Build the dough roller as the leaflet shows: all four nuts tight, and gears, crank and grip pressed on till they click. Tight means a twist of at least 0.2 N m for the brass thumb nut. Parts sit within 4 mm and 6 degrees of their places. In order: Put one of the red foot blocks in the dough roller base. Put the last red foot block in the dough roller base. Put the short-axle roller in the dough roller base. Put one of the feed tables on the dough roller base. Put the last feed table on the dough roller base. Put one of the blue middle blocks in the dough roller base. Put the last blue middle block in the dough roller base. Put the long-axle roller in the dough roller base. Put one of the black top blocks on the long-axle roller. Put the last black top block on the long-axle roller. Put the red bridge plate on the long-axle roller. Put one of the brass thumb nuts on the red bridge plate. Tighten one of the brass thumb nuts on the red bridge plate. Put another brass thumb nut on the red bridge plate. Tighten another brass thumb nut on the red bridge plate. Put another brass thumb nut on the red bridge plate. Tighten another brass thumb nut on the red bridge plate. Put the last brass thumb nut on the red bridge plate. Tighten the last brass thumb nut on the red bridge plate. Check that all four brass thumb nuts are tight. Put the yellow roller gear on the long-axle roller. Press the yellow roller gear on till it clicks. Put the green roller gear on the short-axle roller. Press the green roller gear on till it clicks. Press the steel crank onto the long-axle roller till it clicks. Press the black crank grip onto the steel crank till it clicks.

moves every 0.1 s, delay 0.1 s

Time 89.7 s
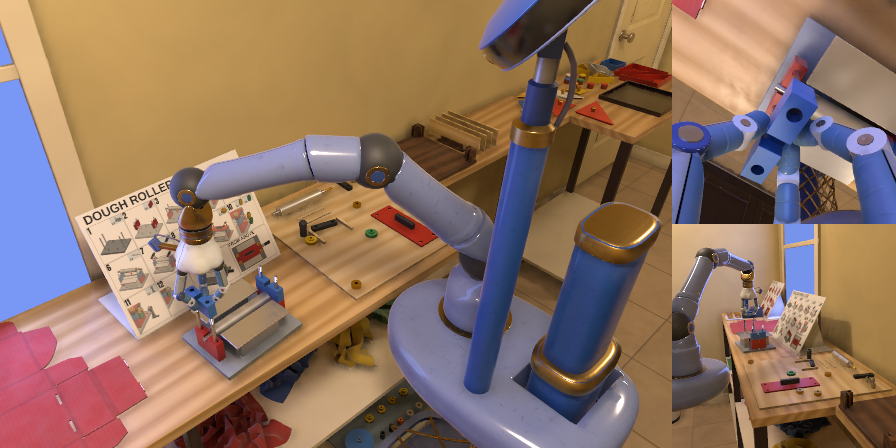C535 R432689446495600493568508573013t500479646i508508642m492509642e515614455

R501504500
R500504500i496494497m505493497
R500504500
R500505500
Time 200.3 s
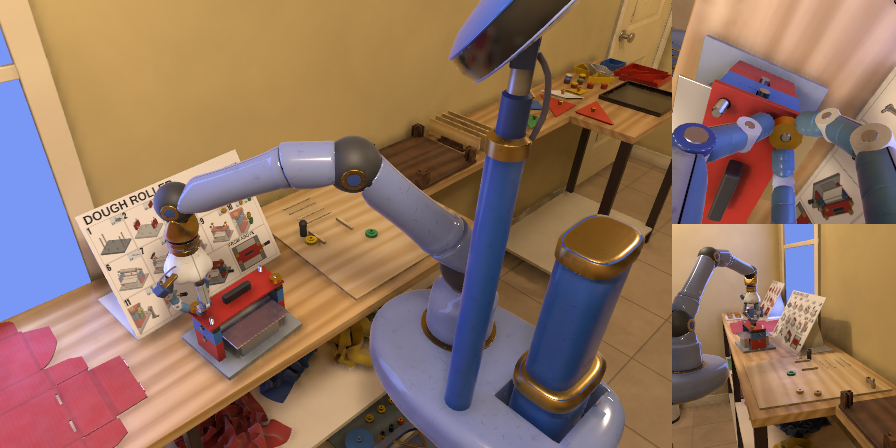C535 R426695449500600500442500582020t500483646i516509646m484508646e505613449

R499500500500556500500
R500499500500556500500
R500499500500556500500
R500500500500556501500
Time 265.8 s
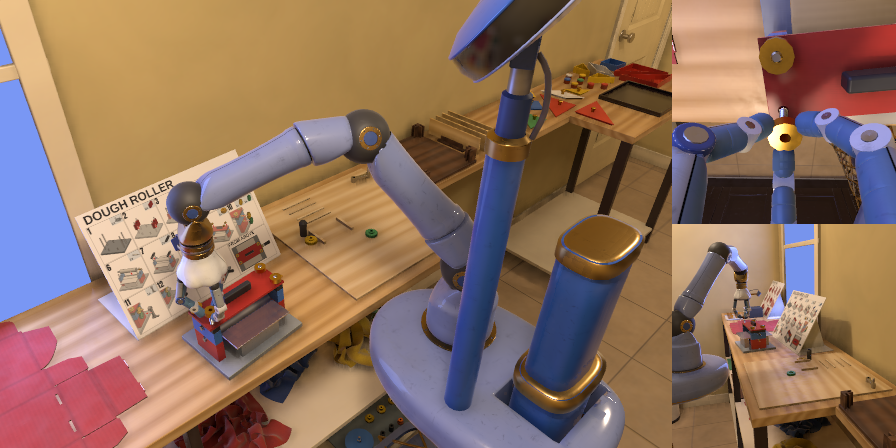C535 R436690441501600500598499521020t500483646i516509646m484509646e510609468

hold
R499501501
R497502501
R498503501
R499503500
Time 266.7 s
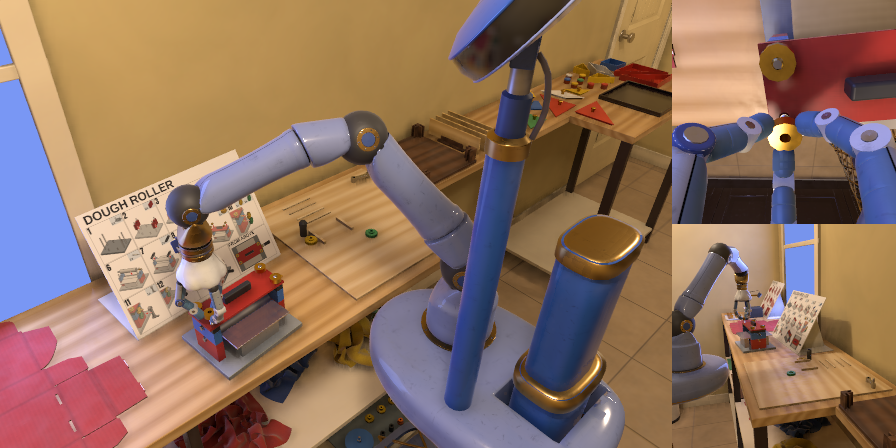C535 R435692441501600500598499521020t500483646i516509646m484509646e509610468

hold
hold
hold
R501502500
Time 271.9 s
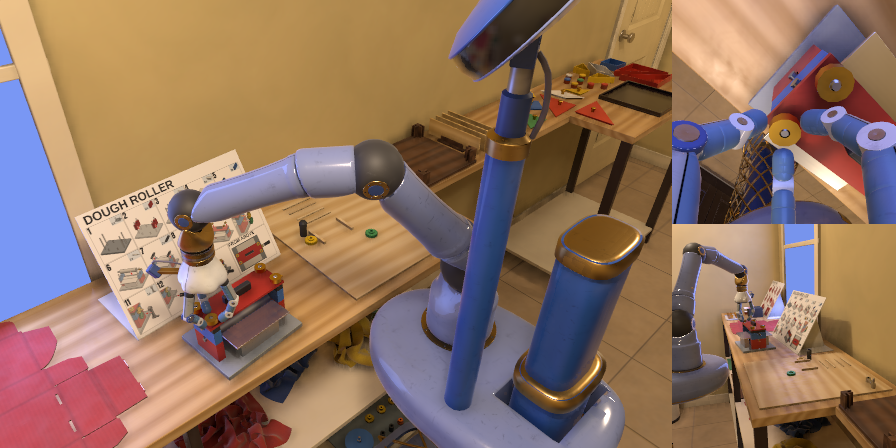C535 R435694440500600501541500591031t500476646i520512646m479512646e514608437

R500500501500443500500
R501500500500444500500m500501500
R501500500500444500500
R501500501500443500500
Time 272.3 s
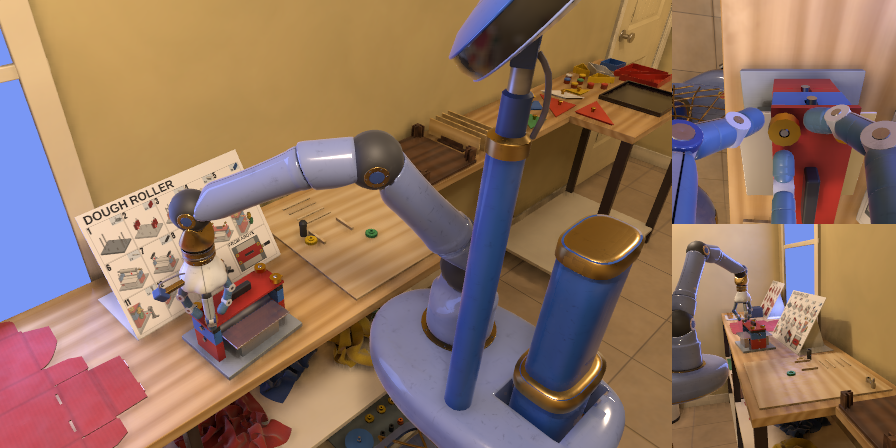C535 R435694440500600500460500592035t500474646i522513646m478513647e514607443

R500500501501444500500
R500500501501444500500
R500499501500443500500e499501508
R500499501500443499500
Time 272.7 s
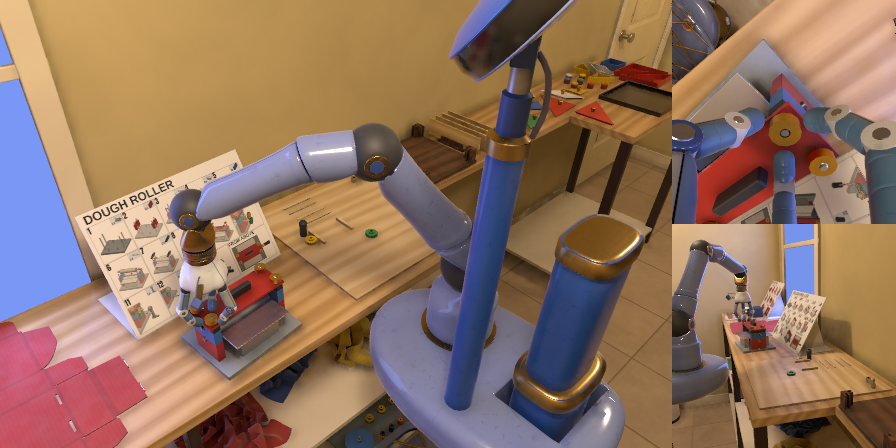C535 R436694441499600500405499531035t500474646i522513646m478513647e513606448

R500500500501444500500
R500500501501443500500
R500500501500444500500
R499500500500444499500
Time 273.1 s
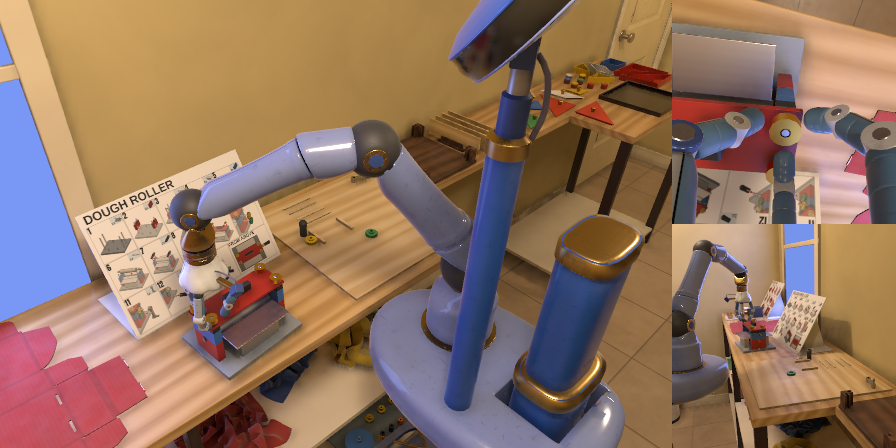C535 R435694441500600500413500450035t500474646i522513646m478513647e513606452

R499500500501443500500
R500500500501444500500
R500500500500444500500
R500500500500444500500
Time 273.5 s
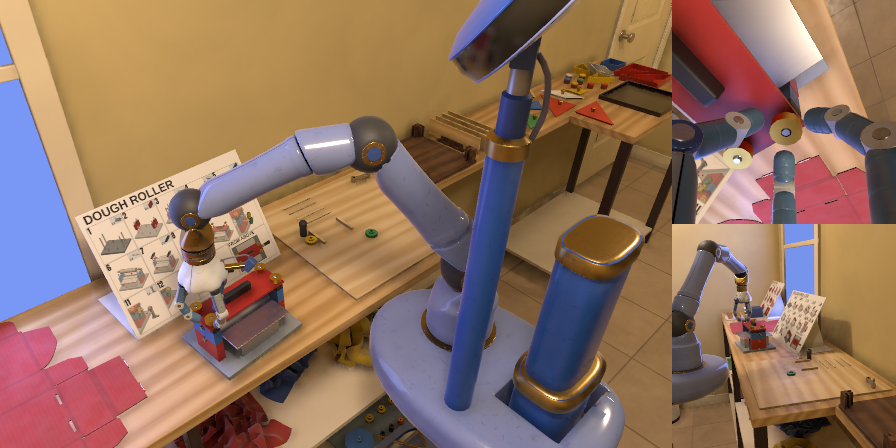C535 R435694441500600500469500405035t500474646i522513646m478513647e512607456

R500500500500444500500
R500499500501444500500
R499499500501444500500e498502508
R500500500500444500500
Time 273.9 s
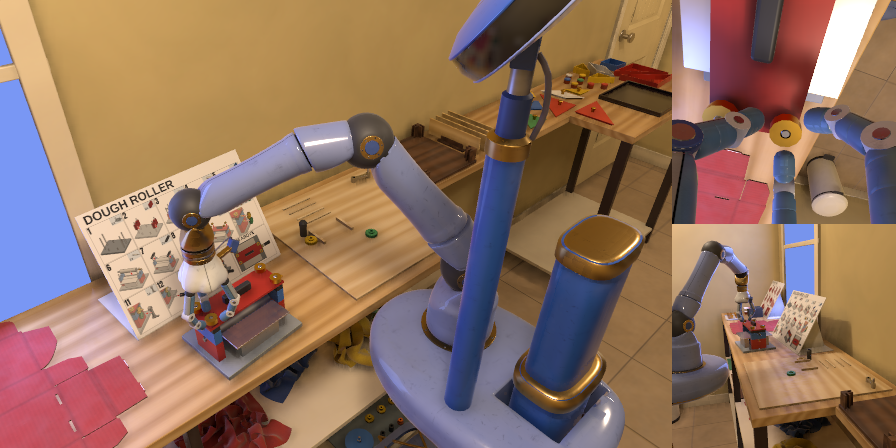C535 R435694441500600500559500419035t500474646i522513646m478513647e511608461

R500501499500444500500
R500502500500445500500t500502500i499499500m502498500
R500503500500454500500t500507500i494496500m507496500
R500504500500465500500t500511500i491494500m510494500
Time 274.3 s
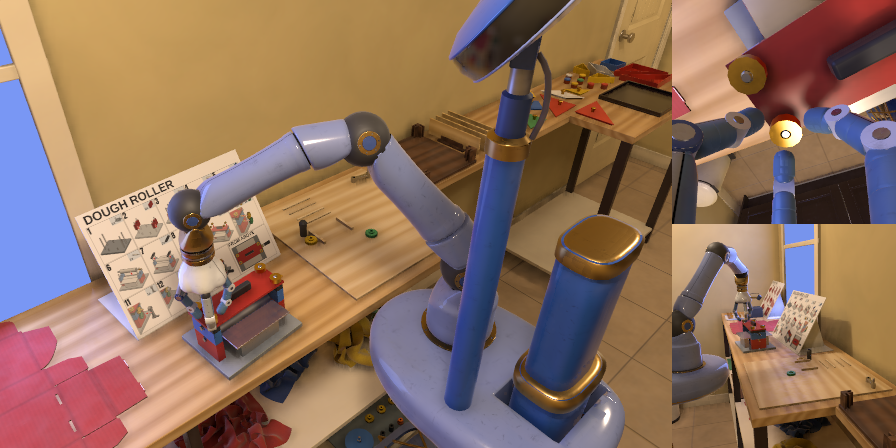C535 R435694441500600500599500488035t500475646i522513646m478513647e510609466

R500503500500481500500t500501500i498499500m502499499
Rt500502499i496498498m506497497
Rt500504497i492496495m510496494
Rt500506497i491495495m511495495
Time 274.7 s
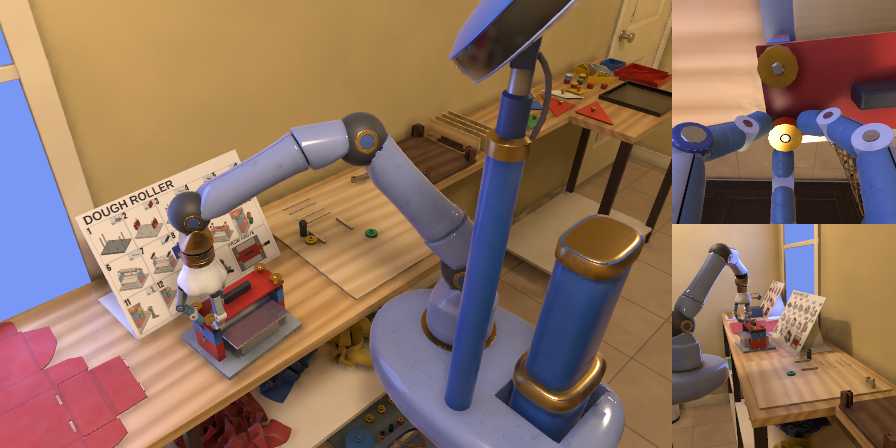C535 R435695441500600500598500521023t500481646i517510646m482509646e509610468

R500499500500502500500
R500499500500513500500t500502499i494496497m508496496
R500499501500526500500t500501499i495497498m507497497
R500499501500540500500i495498498m506497497
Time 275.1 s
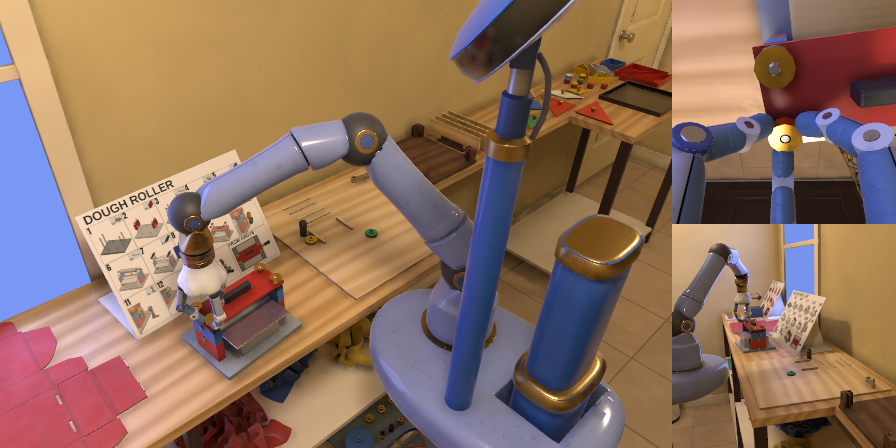C535 R435695441500600500599500513020t500483645i516509645m483509646e509610467

R500499501500551500500t500503499i494498498m507496497
R500499501500556500500i492498497m508495496
R500499501500557500500t500504498i491497496m509494495
R500499501500556500500e503496485
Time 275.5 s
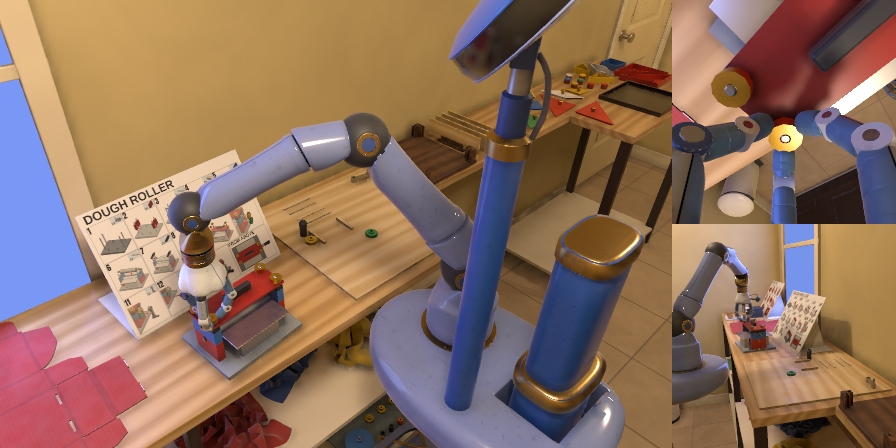C535 R435695441500600500585500447021t500482645i517508645m484509646e510609464

R501499501500557500500i491497496
R501499500500557500500
R501499501500557500500m508494496
R500499501500556500500t500504499i491498496
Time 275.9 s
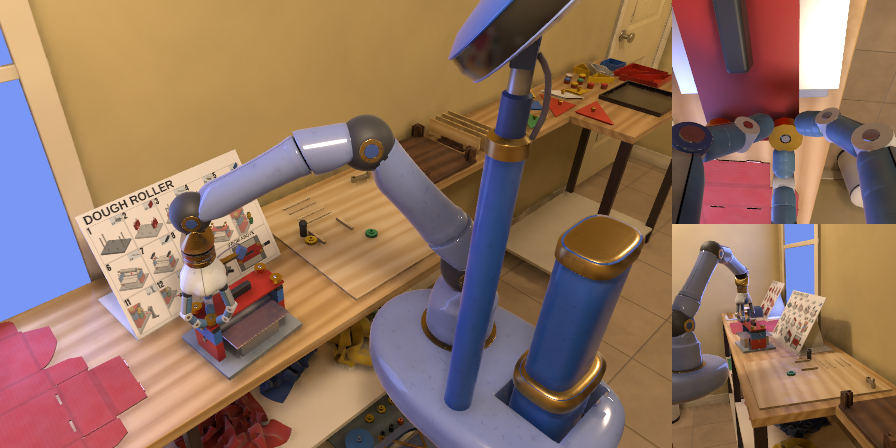C535 R435695441500600500516500401020t500483644i517509645m484509645e511607458

R500499500500556500500
R501499500500556500500
R501499500499556500500
R500499500499556500500
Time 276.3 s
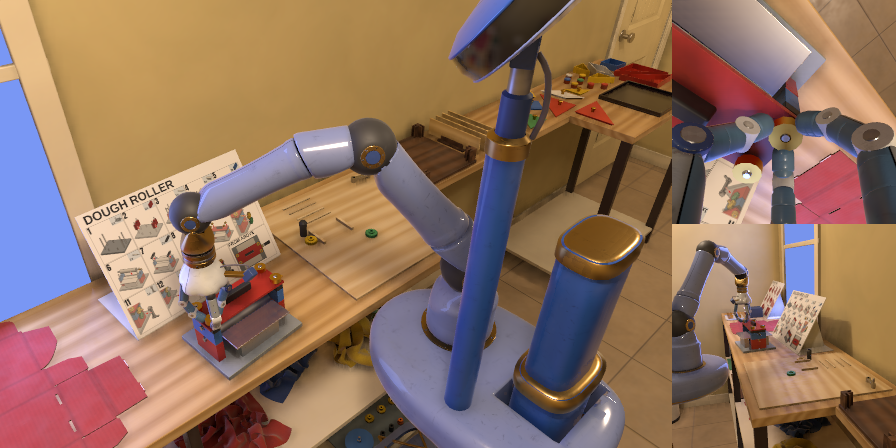C535 R435695441500600500438500422020t500483645i517509645m484509645e512607454

R500499500500556500500i490498496
R500499500500556500500
R500499500500557500500
R500499500500556500500e502500486
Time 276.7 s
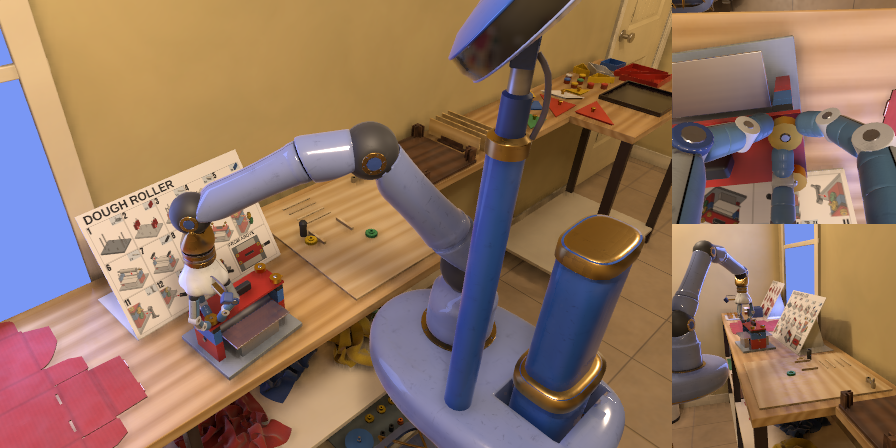C535 R435695441500600500400500493020t500482645i516509645m484508645e512607449

R500499500500557500500
R500499499500557501500
R500500500500556501500
R500499500500557500500
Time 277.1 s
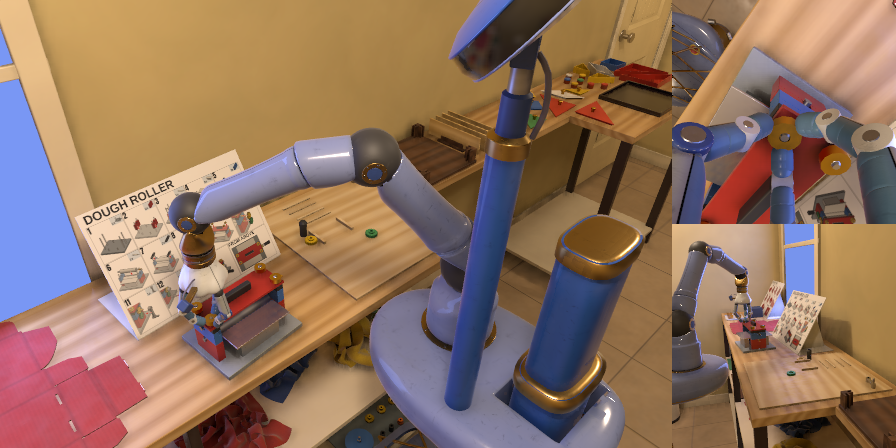C535 R435695441500600500428500569020t500482645i516509645m484508645e513607444

R500499500499556500500
R500499500500556500500i492496496m508496496
R500499500500556500500
R499500500500556500500
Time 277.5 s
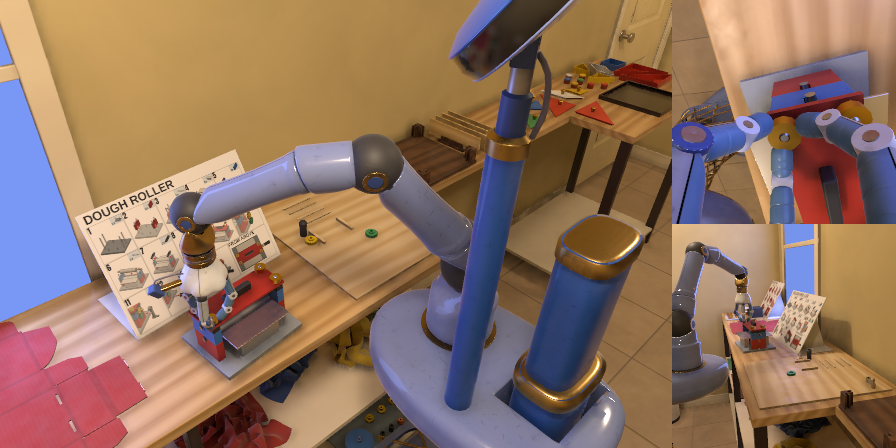C535 R435695441500600500504500600020t500482645i516509645m484508646e513608440

R500499500500556500500e500505485
R499499500500556500500
R499500500500554500500
R500499500500547500500
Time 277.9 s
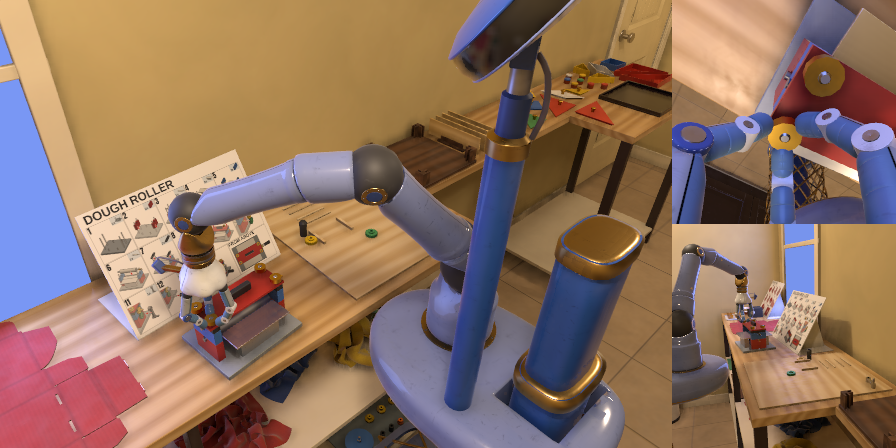C535 R435695441500600500576500565020t500482645i516509645m484508646e513610434

R500499500500534500500
R500500501500518500500
R500499500500507500500t500503498i494497497m507497497
R500499500t500502499i495498498m505498498
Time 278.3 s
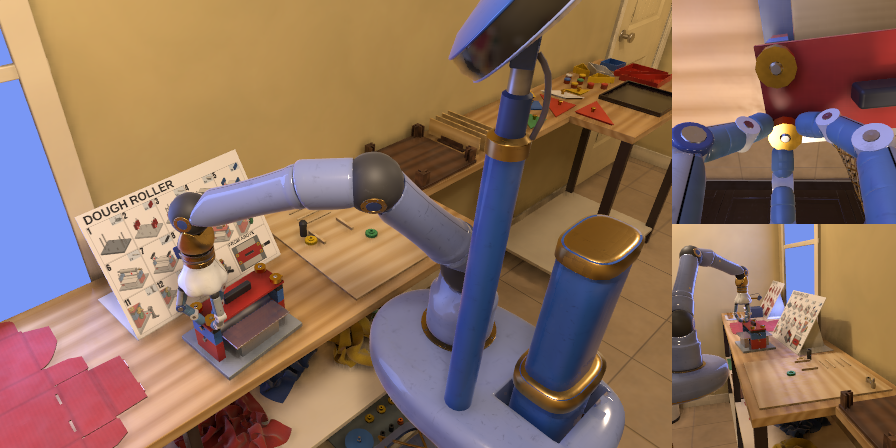C535 R435695441500600500598500518020t500482645i516509645m484508646e513611431

hold
Rt500501499i496498498m504498498
R500498500t500501500i499499500m501499500
R500496500500497500500t500499500i501500500m499500500
R500495500500487500500t500499500i501501500m499501500
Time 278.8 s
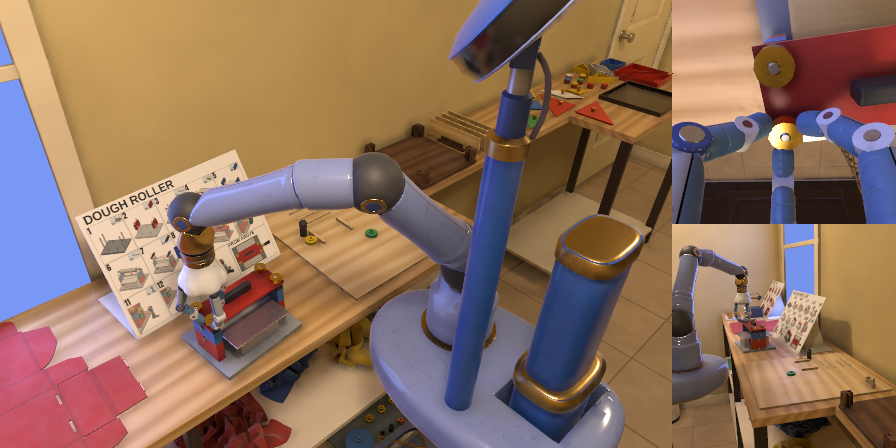C535 R435695440500600500599500517022t500482645i517510646m483509646e513611431

R500496501500474500500t500498500i501501500m499501500
R500498500501460500500t500497500i502501500m498502500
R500499500501450501500t500497500i502501500m498502500
R501500500500444500500m498502500
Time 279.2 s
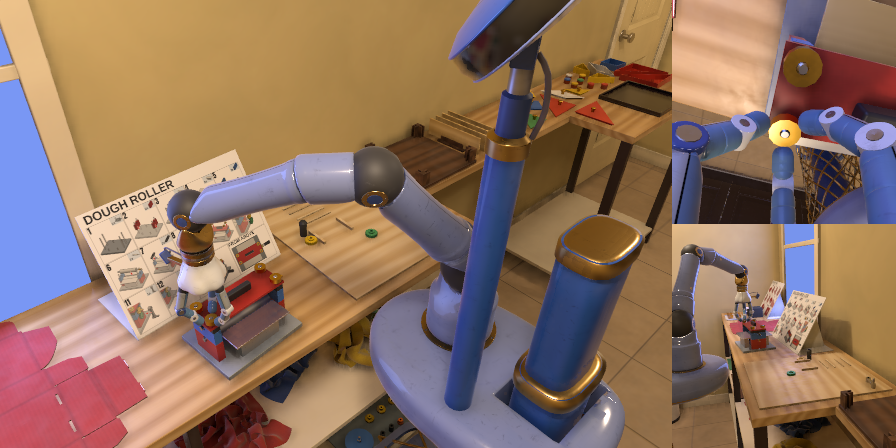C535 R435694440500600501581500559027t500479645i519511646m481510646e513610433

R501500500500444500500t500497501i502501500m497502500
R500499500500444500500t500497501i502501500
R501499500500444500500i502501501
R501500500500443500500
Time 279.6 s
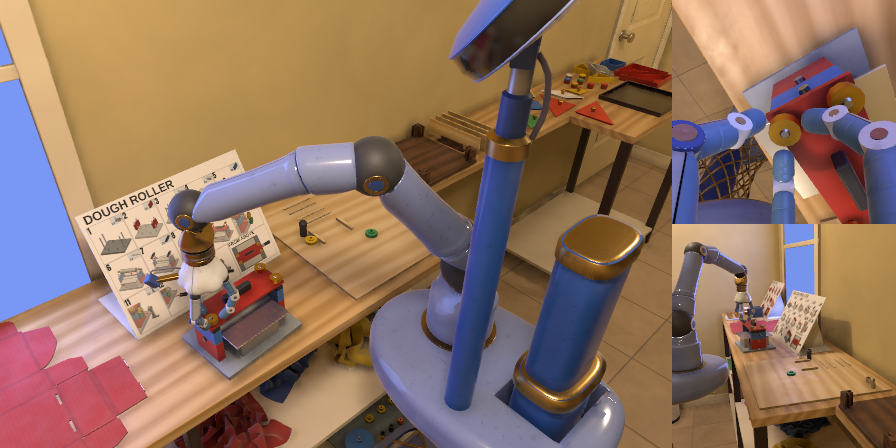C535 R435694440500600500510500599033t500476646i521512646m478512646e513608439

R501500500500444500500t500499500e500498508
R501500501500444500500i501501500
R501500501501444500500
R500500501501444500500
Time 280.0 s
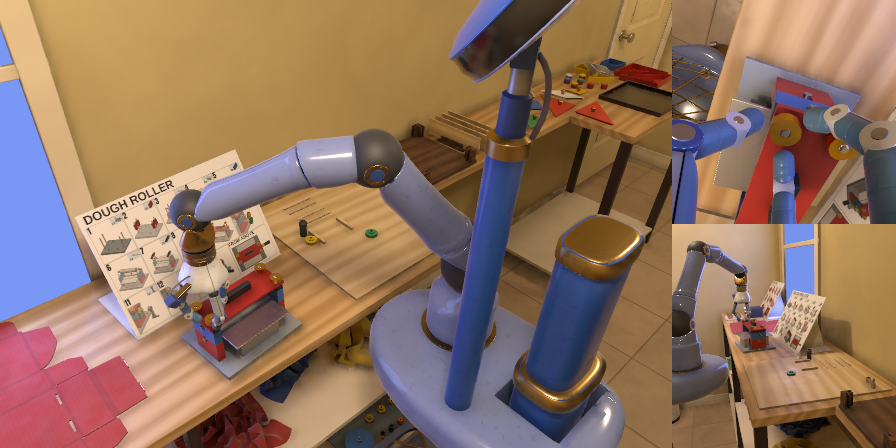C535 R435694441500600500433500574035t500475646i522513647m478512646e514607443

R500500500500443500500
R500499501500443499500
R500499501501444500500
R500500501501444500500
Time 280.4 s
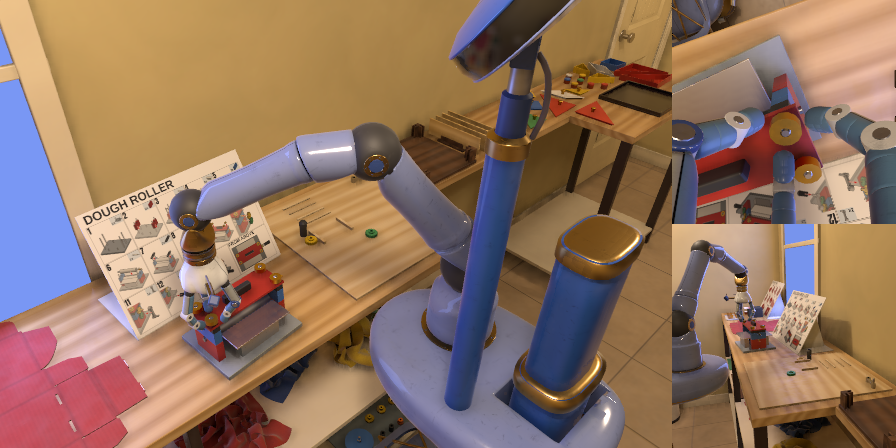C535 R435694441500600500400500500035t500474646i523513647m478512646e513606448

R500500500500444500500
R500500500500444499500
R500500500500444500500
R499500501500444500500e499501507
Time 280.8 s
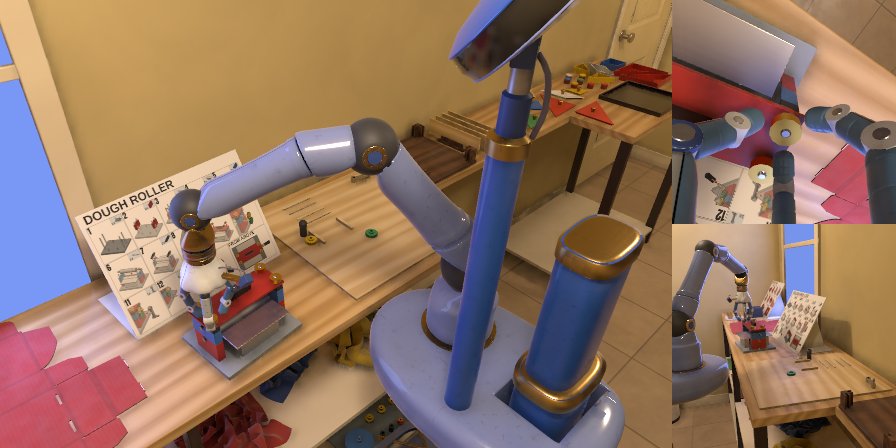C535 R435694441500600500433500426035t500474646i523513647m478512646e512606453

R499500501501443500500
R500500500501444500500
R500500500500444500500
R500500500500444500500
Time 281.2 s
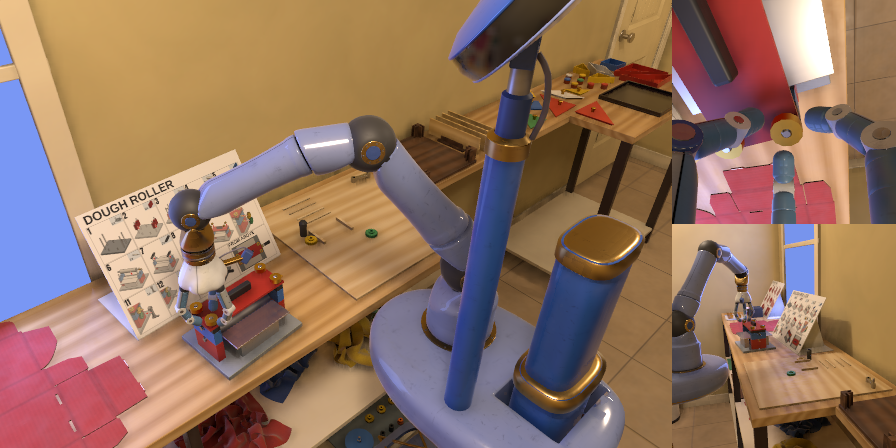C535 R435694441500600500510500400035t500474646i523513647m478512646e512607457

R500500499501443500500
R500499499501443500500
R500499500500444500500
R500501500500444500500
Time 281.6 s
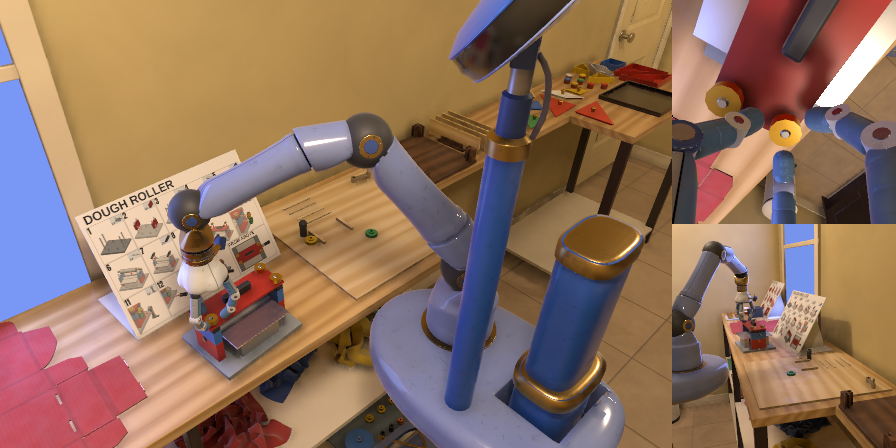C535 R435694441500600500581500441035t500474646i523513647m478512646e511608462

R500502499500445500500t500502500i498498500m502499500
R500503499500454500500t500507500i493496500m507497500
R500504500500466500500t500511500i490494500m510495500
R500503501500482500500t500502499i496498498m503498499
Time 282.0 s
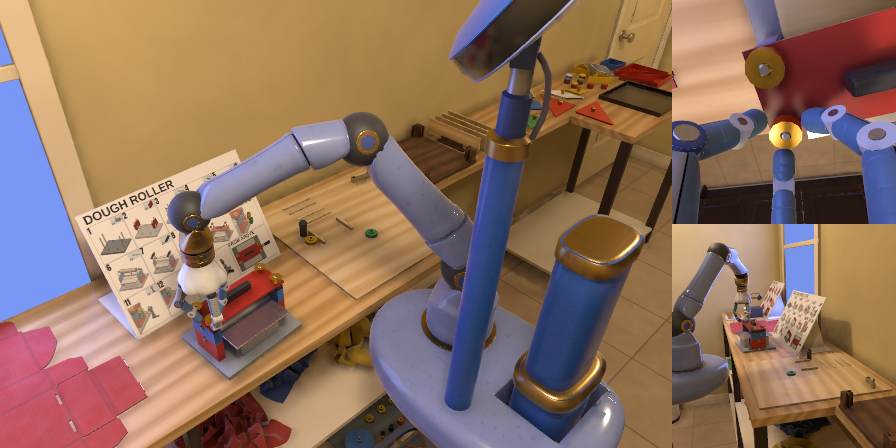C535 R435695441500600500599500510027t500479646i519511647m482511646e509610467

R500501500500494500500t500503498i494496496m506496497
R500500500t500506496i491494494m510495494
hold
R500499500500502500500t500502499i494497497m506497497
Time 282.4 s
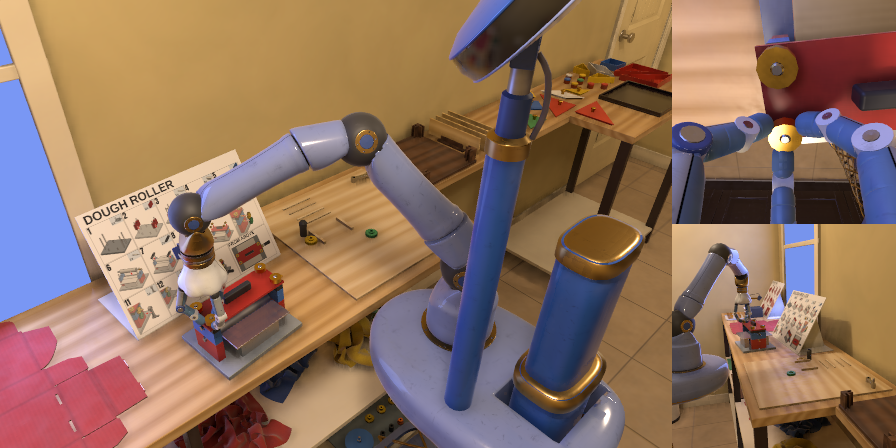C535 R435695441500600500598500521020t500483645i516509645m483509645e509610468

R500499501500513500500i494497498m506498498
R500499501500526500500
R500499501500541500500
R500499501500551500500t500503499i493497497m507496497
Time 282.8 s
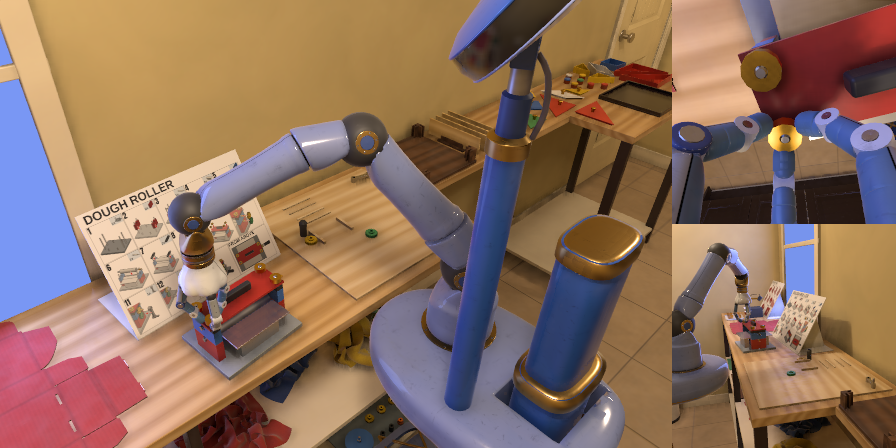C535 R435695441500600500600500494021t500482645i516509646m484510646e509610467

R500500500500555500500t500504499i492497496m508494496e504495485
R500500500500556500500t500505498i490497495m508493495
R500499500500557500500
R500499501500557500500i490498496m508493496
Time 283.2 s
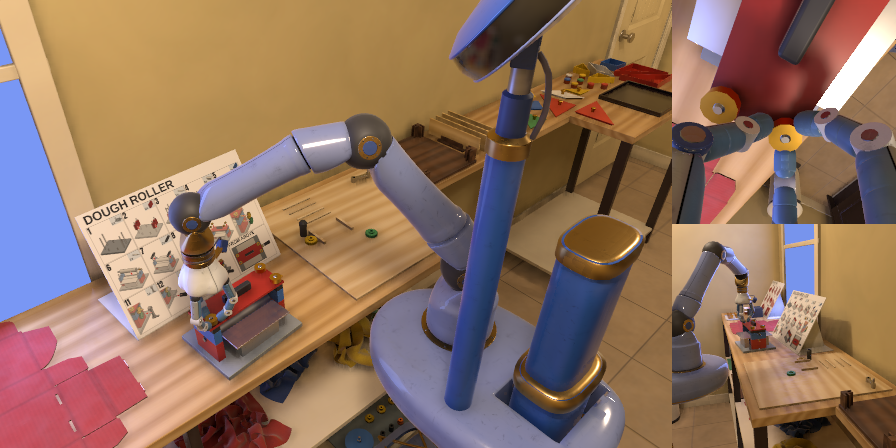C535 R435696441500600500564500423020t500482645i516508645m484510646e510608461

R500499501500556500500
R500499500500556500500m507492496
R500499500500556500500
R500499500500556501500
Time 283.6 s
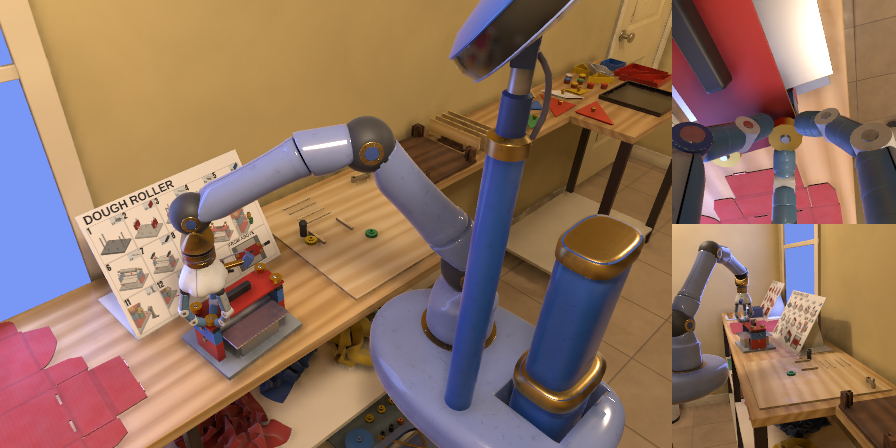C535 R435696441500600500486500401020t500482645i516508646m484509646e511607457

R500499500500557501500i489498495
R500499500499557500500
R500500501499556500500
R500499501500556500500
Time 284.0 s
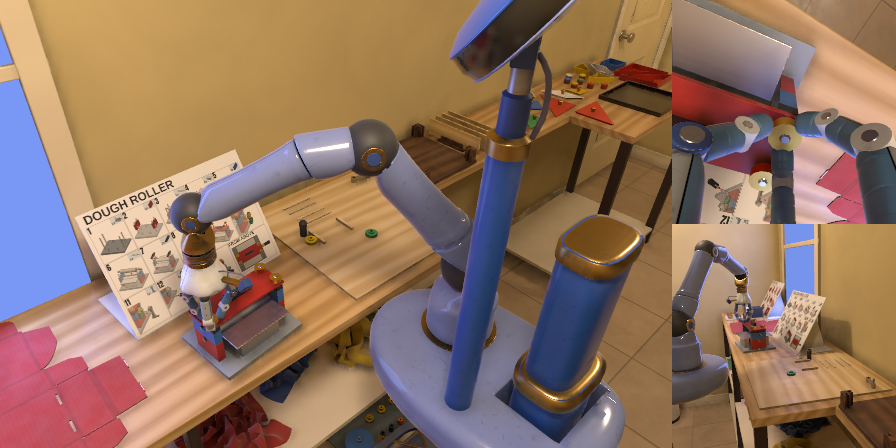C535 R435696441500600500417500445020t500482645i516509645m483508646e512607452

R500499500500556500500e501501486
R500500500499556500500
R500499500499556500500
R500499500500556500500i490498496m508495496
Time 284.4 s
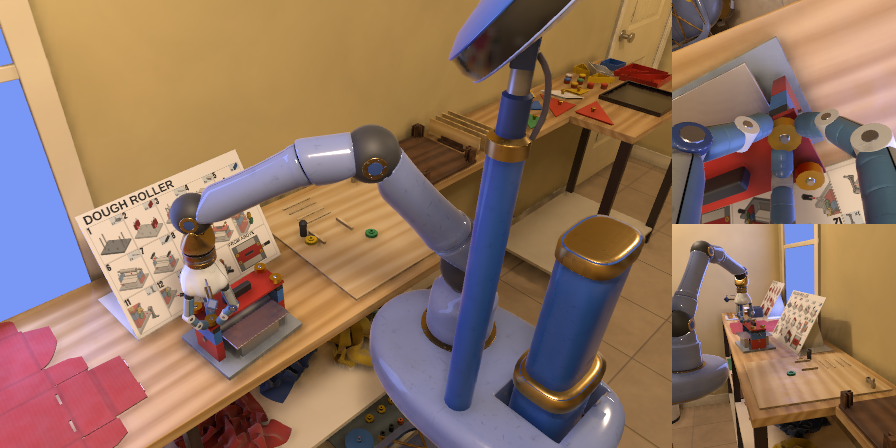C535 R435696441500600500403500524020t500482645i515509645m483508646e513607447

R500500500500557500500
R500499500500557500500
R500499500500557500500
R500500500500556500500
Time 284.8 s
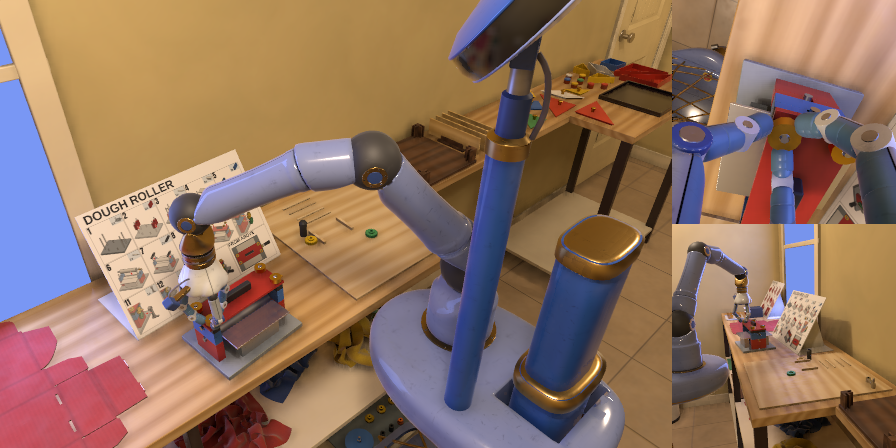C535 R435696440500600500453500589020t500482645i515509645m483508646e513607443

R500499500500556500500
R500499500500557500500e501503485
R500500500500557501500i491497496m509496496
R500499500500556501500
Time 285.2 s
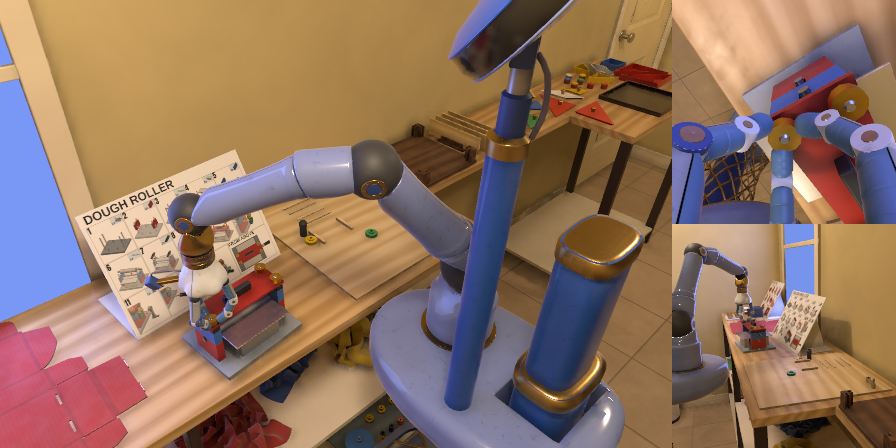C535 R435696441500600500535500594020t500482645i515509645m483508646e513609438

R500499500500556500500
R500500500500555500500
R500499500500546500500
R500499500500535500500
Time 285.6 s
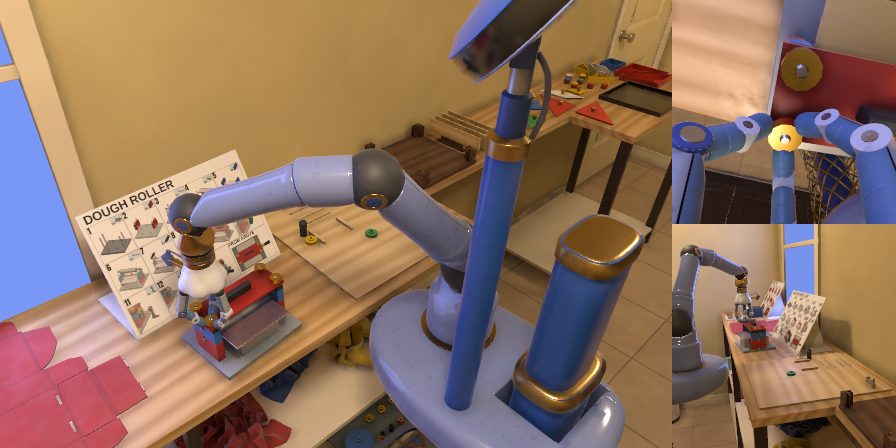C535 R435696441500600500592500540020t500482645i516509645m484509646e513610433

R500500500500520500500
Rm509494495
hold
Rt500502499i494499497m505496497
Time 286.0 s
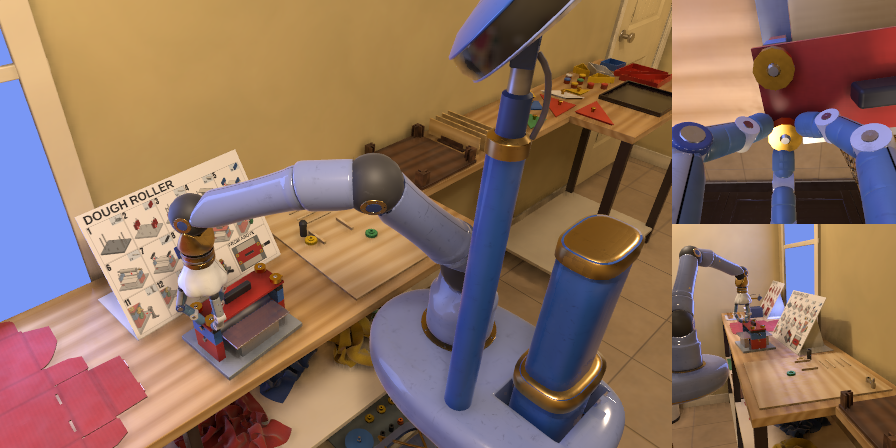C535 R435696441500600500599500517020t500482645i516509645m484509646e513611431

R500499500t500501500i495499498m504497498
Ri498500500m501499500
R500498500500498500500t500500499i500500501m500501500
R500497500500487500500t500499500i501500500m499501500
R501497500500473500500t500498499i501501499m499501499
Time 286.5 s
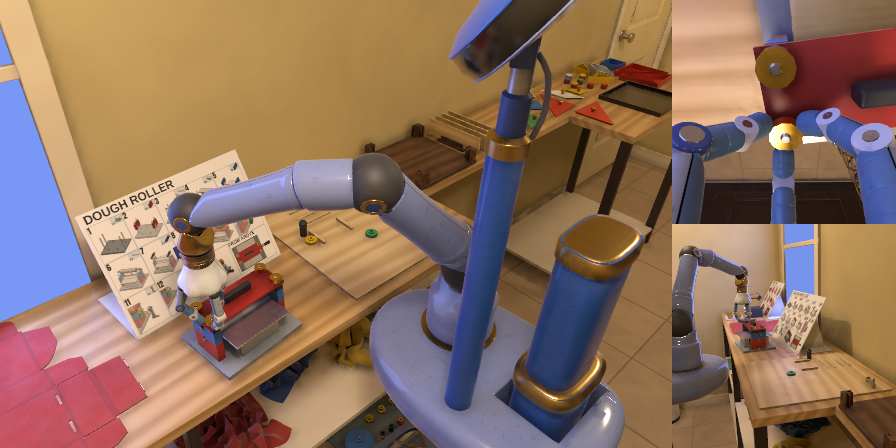C535 R435695441500600500598500520023t500481645i517510647m483510646e513611431

R501498500500458500500t500497500i502501499m498501500
R501499500500448500500i503501499m498501500
R500500500500443500500i502501500e501497510
R500500500500442500500t500498500i502501500m498501500
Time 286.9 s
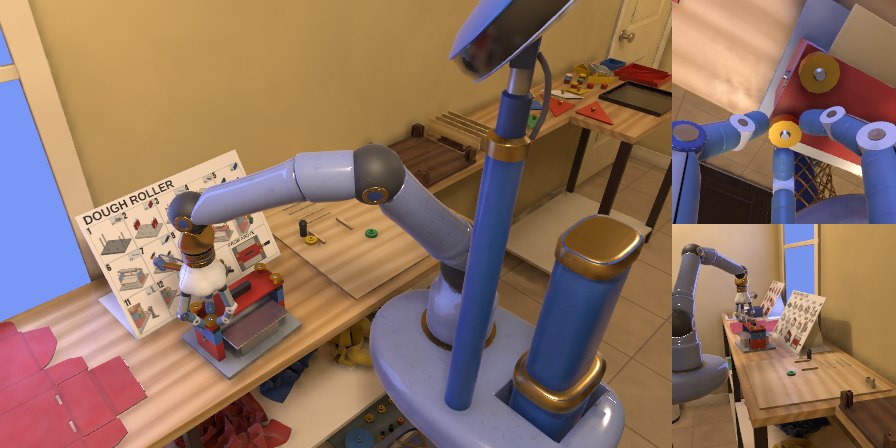C535 R435695440500600500573500568027t500479645i519511646m481511646e513609435

R500500500500442500500t500497501i502501501m498502500
R501499500500442500500i502501501
R501499500500443500500t500497502m498501501
R501500500500442500500t500498501
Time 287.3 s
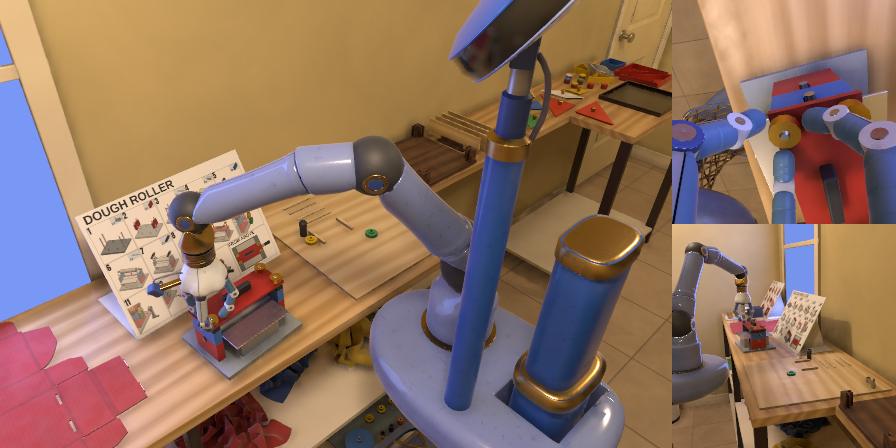C535 R435695440500600500484500599033t500476646i521512646m479512646e513608440

R501500501500442500500i501501500
R501500501500442500500
R500500501501442500500
R500500501501442500500
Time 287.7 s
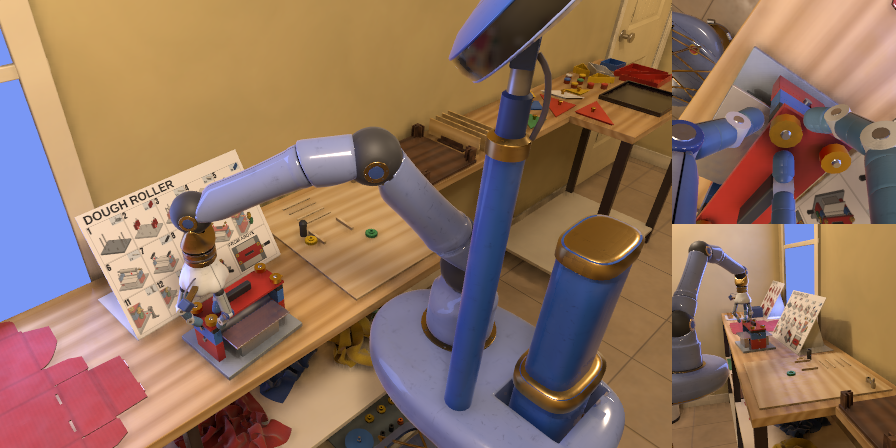C535 R436695441500600500415500553036t500474647i522513646m477513647e513607445

R500499501500442500500e499499508
R500499501500442500500
R500500500500443500500
R500500500500442500500
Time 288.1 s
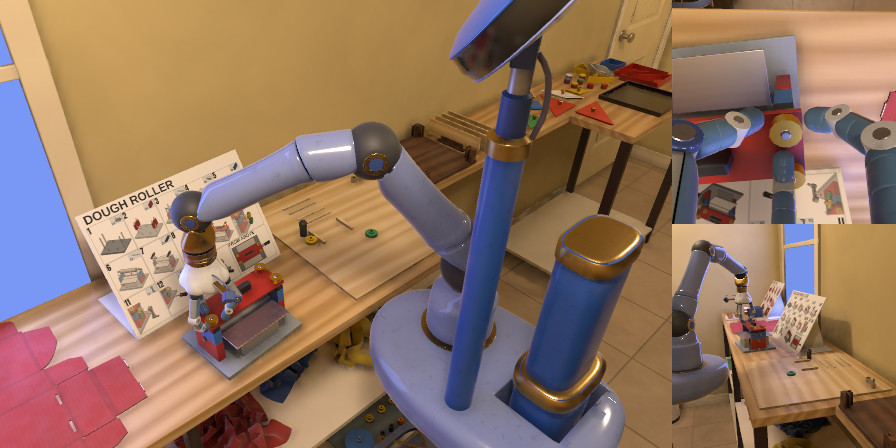C535 R435695441499600500405500470036t500474647i522513646m477513647e513606449

R499501501501441500500
R499502501501443500500t500503500i498499500m503499500
R500503500501453499500t500508500i493496500m508496500
R500503500500465500500t500511500i490494500m510495500
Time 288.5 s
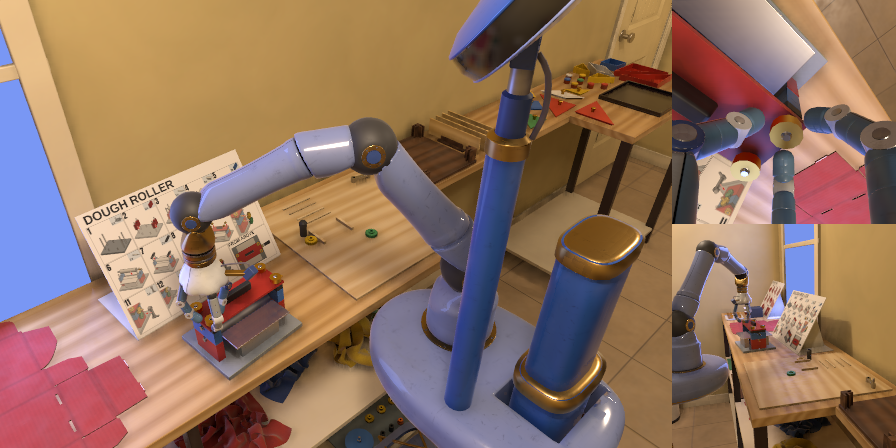C535 R435695441500600500451500413035t500475647i522513646m478512647e512607454

R500502500500480500500t500503499i496498499m505497498
Rt500507496i489494494m511494494
Rt500513493i481488488m520490488
Rt500517491i478485485m524488485
